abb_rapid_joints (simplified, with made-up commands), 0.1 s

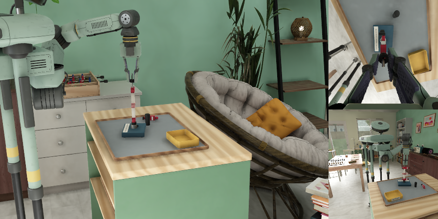R joints -69 116 63 114 55 101 -111, 594 13 251, 0 0 -100, 83 -56 0, 19. Torso joints 618. Base. Camera -270 -1560 615, 52 81 -27, 83 -55 -2
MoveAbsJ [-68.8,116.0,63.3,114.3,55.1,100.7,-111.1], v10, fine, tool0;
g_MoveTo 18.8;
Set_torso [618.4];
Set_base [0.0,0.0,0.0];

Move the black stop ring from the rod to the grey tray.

MoveAbsJ [-68.3,118.5,60.3,109.4,52.3,104.5,-109.8], v300, fine, tool0;
g_MoveTo 15.7;
Set_base [-0.1,0.2,0.0];
